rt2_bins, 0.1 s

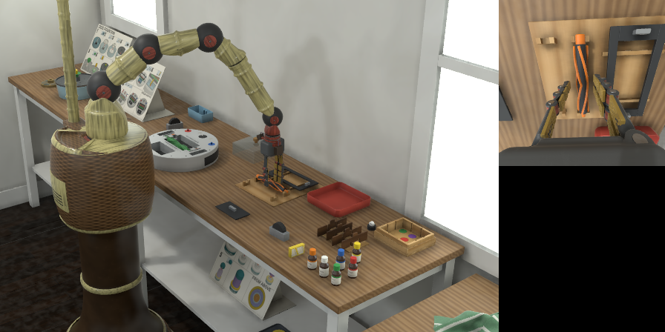R 633 -264 47, 1 0 -100, 99 11 1, 51. Base. Camera -974 -2539 1400, 50 76 -42, 84 -55 0

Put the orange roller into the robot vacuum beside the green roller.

0 128 128 129 128 128 128 225 128 128 128
